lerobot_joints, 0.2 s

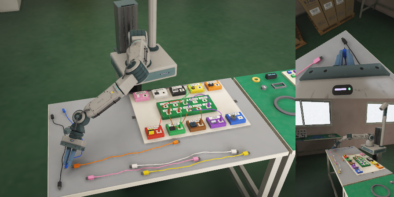R joints 16 84 -59 77 -43 -39 -88, 594 -562 62, 58 -51 -64, -66 -75 0, 11. Torso joints 593. Base. Camera 1670 -578 1241, -73 29 -62, 37 93 0
{"j1.pos": 16.3, "j2.pos": 83.9, "j3.pos": -58.6, "j4.pos": 76.8, "j5.pos": -42.9, "j6.pos": -39.2, "j7.pos": -88.5, "grip.pos": 10, "t1.pos": 593.5, "forward.pos": 0.0, "left.pos": 0.0, "turn_left.pos": 0.0}

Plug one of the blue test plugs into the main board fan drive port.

{"j1.pos": 13.8, "j2.pos": 76.0, "j3.pos": -59.2, "j4.pos": 81.7, "j5.pos": -57.6, "j6.pos": -39.7, "j7.pos": -80.1, "grip.pos": 0, "t1.pos": 593.3, "forward.pos": 0.0, "left.pos": 0.0, "turn_left.pos": 0.0}
